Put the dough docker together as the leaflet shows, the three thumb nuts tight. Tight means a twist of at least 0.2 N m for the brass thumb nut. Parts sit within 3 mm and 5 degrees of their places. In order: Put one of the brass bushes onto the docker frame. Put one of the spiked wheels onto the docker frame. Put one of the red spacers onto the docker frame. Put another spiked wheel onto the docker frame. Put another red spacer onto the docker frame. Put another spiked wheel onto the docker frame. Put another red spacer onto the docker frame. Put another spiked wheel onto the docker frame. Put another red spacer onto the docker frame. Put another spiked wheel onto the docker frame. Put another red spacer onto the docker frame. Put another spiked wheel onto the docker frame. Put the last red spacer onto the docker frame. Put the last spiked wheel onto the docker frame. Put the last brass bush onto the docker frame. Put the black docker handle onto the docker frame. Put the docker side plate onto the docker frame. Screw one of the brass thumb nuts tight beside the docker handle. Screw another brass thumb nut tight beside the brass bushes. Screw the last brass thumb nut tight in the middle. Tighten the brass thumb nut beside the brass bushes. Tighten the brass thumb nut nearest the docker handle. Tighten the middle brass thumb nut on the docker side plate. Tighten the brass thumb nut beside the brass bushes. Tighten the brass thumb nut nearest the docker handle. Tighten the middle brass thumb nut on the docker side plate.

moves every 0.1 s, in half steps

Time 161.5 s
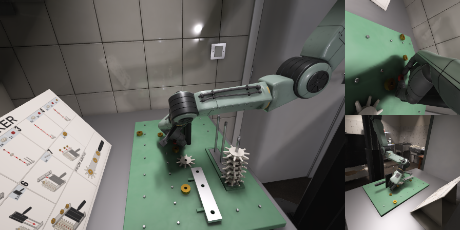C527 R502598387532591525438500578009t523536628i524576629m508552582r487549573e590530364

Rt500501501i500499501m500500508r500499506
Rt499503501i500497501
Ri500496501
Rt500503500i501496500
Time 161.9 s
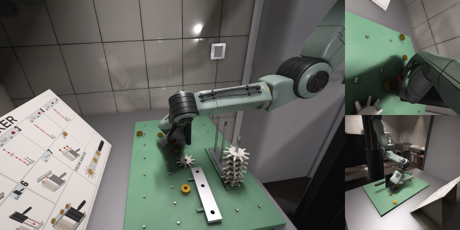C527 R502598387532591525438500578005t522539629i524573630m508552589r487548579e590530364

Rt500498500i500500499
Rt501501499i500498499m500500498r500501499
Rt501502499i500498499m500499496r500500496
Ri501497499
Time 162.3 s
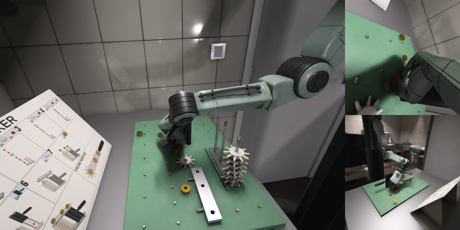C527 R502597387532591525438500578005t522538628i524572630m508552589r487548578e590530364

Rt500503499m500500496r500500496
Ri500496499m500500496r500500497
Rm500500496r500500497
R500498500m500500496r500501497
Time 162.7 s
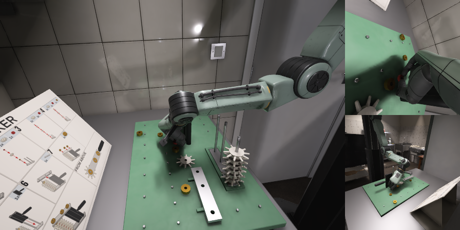C527 R502597387532591525438500578004t522538628i524572630m508552583r487548573e590529364

R500486500m500500497
R498472500500498500500
R482468498500494500500m500501498r500501498
R462472496500488500500
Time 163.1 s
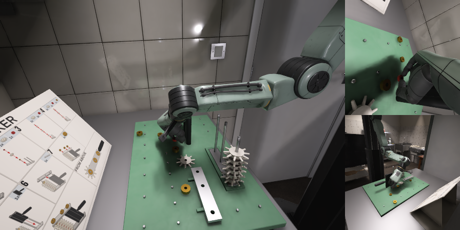C527 R502593387531591526437500577004t522538629i524572630m508552580r487549571e590529364

R440480494500480500500
R428490494500474500500
R432500494500474500500
R444508494500476502500
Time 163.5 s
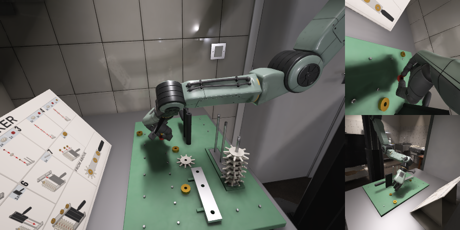C527 R488590386528591530425501567004t522538629i524572630m508553578r487550569e581524363

R462514496500482502500
R480518498500490502500
hold
R498504500
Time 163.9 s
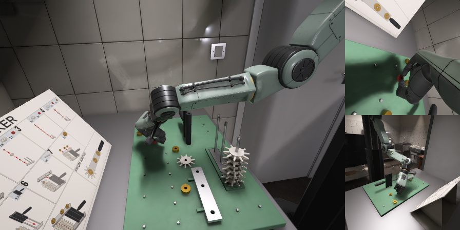C527 R481593385524591533419500558004t522538629i524571630m508553578r487550569e578522363

hold
hold
R500504500
R500510500
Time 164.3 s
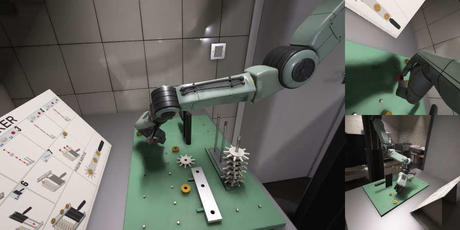C527 R481594385523591533419500558004t522538629i524571630m508553578r487550569e578522363

R500514502
R500514502
R500512500
R500508500
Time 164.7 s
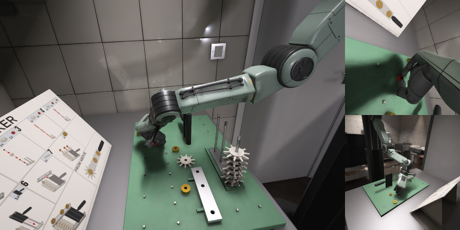C527 R481597385523591533419500558004t522538629i524571630m508553578r487550569e577521363

hold
hold
hold
Ri501498499m500501499r500501500
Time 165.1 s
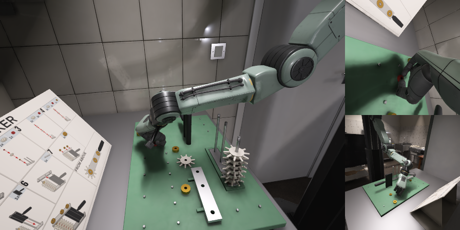C527 R481597385523591533419500558004t522538629i524571630m508553578r487550569e577521363

Rt500501500i500499500m500501500r500501500
Rt500499500i500501500m500499500r500499500
Rm500499501r500499500
Rt500498500i500502500
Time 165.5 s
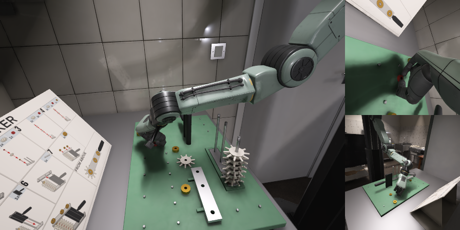C527 R481597385523591533419500558005t522538629i524572631m508552578r487550569e577521363

Rt500496500i499505500m500500505r500499504
Rt500493501i499508500m500500507r500499507
Rt500494500i499507500m500500507r500499507
Rt500497500m500500506r500500506
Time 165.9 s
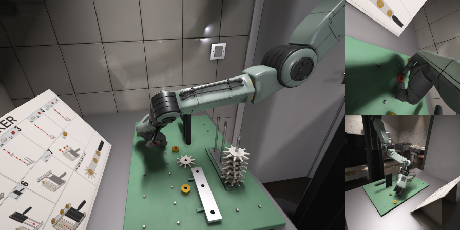C527 R481597385523591533419500558014t522533629i523579631m508552584r487549575e577521363

Ri500502500
Rr500500502
hold
hold
R500492500
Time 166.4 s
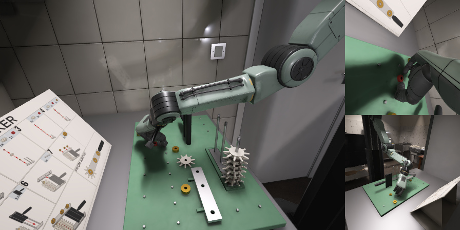C527 R481597385523591533419500558017t522531629i523582631m508552589r487549579e577521363

R500484500m499500501
R502482500
R500482500
R500488500
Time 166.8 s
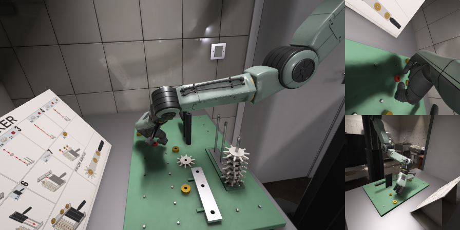C527 R481594385523591533419500558017t522531629i523582631m507552590r487549579e578522364

hold
hold
hold
R500490500494490500500
R500480500490482500500
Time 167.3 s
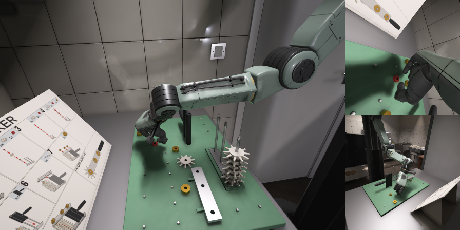C527 R481593385523592533418500557017t522531629i523582631m507552590r487549579e580523364

R502484500486476500500
R502490498482472502500
R500496500480470502500
R500496498480470500500
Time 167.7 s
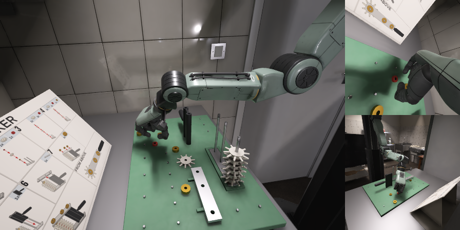C527 R481590384516596525407506537017t522531629i523582631m507552590r487549579e587528369

R500498498480470500500
R500500498480468502500
R498500500480468502500
R500502500480470502500
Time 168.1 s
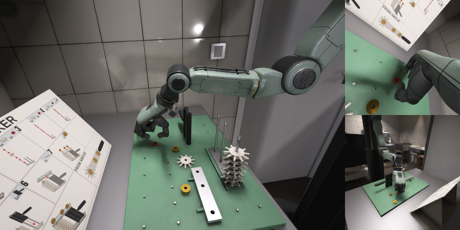C527 R480589384511598515402509515017t522531629i523582631m507552590r487549579e591530374

R500504500480470502500
R500506502480470502500
R498504502480470500500
R500506502480470500500
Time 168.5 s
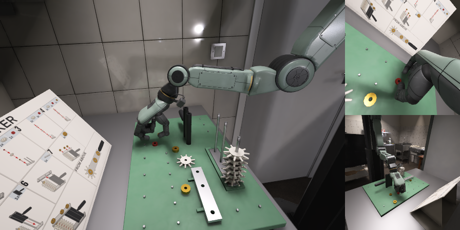C527 R480590383508600503401508491017t522531629i523582631m507552590r487549579e590529379

R500506502480470502500
R500506504480470502500
R498506504480470500500
R498508502482470500500
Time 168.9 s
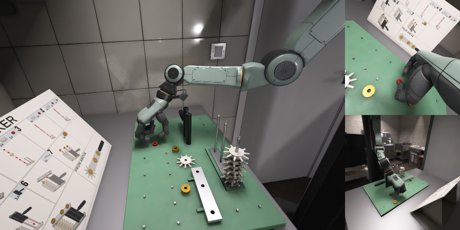C527 R480592383509599489407504464017t522531629i523582631m507552590r487549579e585526385

R500514502486476500500
R500518502490484502500
R500512500494492502500
R500502500498498500500
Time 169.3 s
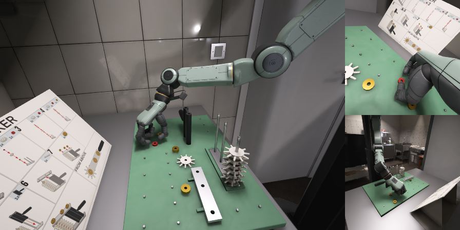C527 R480595383510598482412500452017t522531629i523582631m507552590r487549579e579521389

hold
R502500500
R502502500t500502500i500498500
R500510502t501502499i500498499m500500499
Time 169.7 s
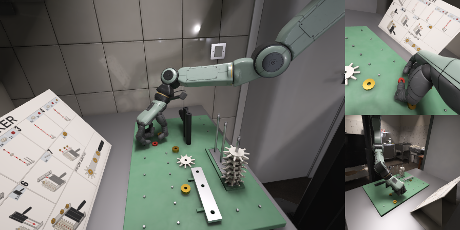C527 R480595383510598482412500452016t522531629i523581631m507552590r487549579e579521389

R498516502t500501500i500499500m501500500
R498516502t500501499i500498499
R500514500t500503499i500497499m500500497r500500497
R500510500t500500501i500500501m500501500r500500501
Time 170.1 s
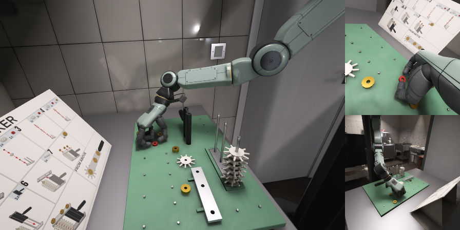C527 R480598383510598482412500452013t522533628i523579630m508552589r487549579e578520390

R500508500t500499501i500501501m500500501
Rm500500502r500500502
R500502500
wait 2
R500498500t500503500i500497500
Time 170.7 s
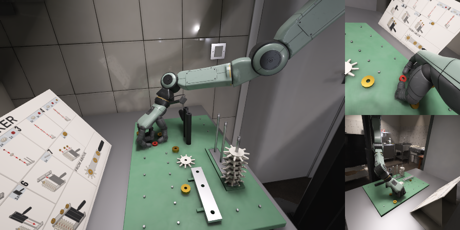C527 R480599383510598482412500452013t522533628i523579630m508552590r487548580e577520390

R500496500t500504500i500495500
R500496500t500504500
Rt500503500i501495500
R500498500i501495500
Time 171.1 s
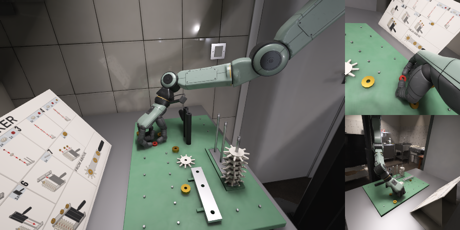C527 R480599383510598482412500452006t522537629i524574631m508552590r487548580e578520390

Rt500499500i500498500
Rt500499499i500499499m500500499r500500499
Rt500501498i500498498m500500496r500500496
Rt500502499
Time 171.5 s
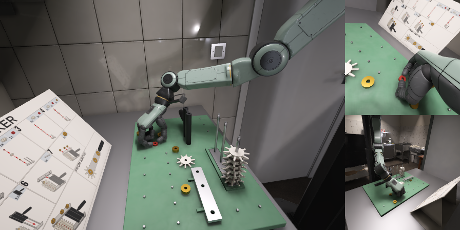C527 R480598383510598482412500452006t522537628i524572630m508552587r487549577e578520390

Rt500503499i500497499m500500496r500500496
Rm500500496r500500497
Rm500500496r500500497
Rt500503499i500496499m500500496r500500497
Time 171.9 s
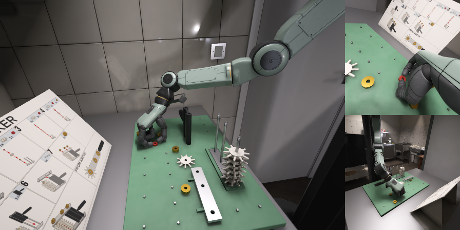C527 R480598383510598482412500452006t522537628i524572630m508552582r487549573e578520390

Rm500500496r500501497
hold
R500498500
R502484500m500501499r500501498
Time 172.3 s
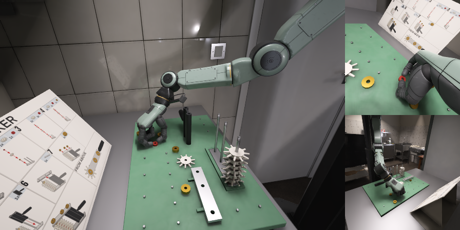C527 R480598383510598482412500452005t522537628i524571631m508552579r487550571e578520390

R504468498
R514454488
R528448478
R540446468
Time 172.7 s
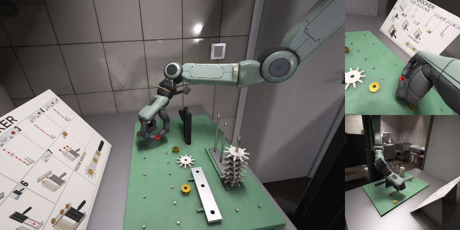C527 R484587380509598482412500452006t522537628i524571631m508553578r487550569e584525387

R548448460
R556448454
R564448450
R570448446
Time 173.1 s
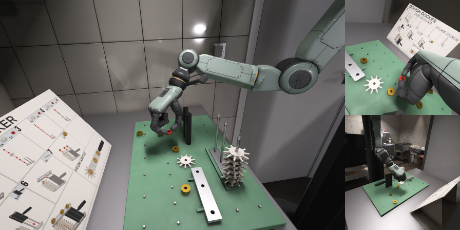C527 R497576370509598483412500452006t522537628i524571631m508553578r487550569e597533382

R572450442
R572452442498498498500
R572452442
R572450442
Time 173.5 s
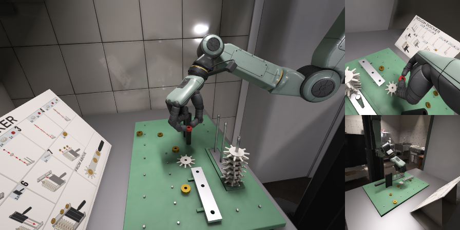C527 R513565358509598482412499452006t522537628i524571631m508553578r487550569e611538376

R572450442
R572452442
R572456442
R568462444
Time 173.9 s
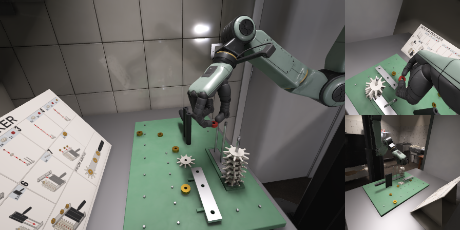C527 R527556347509598482412499452006t522537628i524571631m508553578r487550569e622541373

R560476450
R548490460
R530504476
R514514488
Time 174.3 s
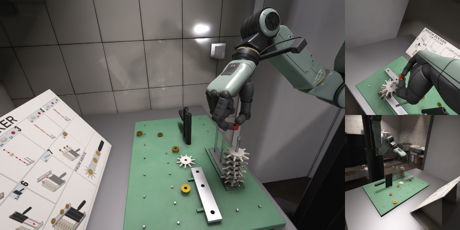C527 R538553339510598482412500452006t522537628i524571631m508553578r487550569e630542371

R506514496
R502508498
hold
hold
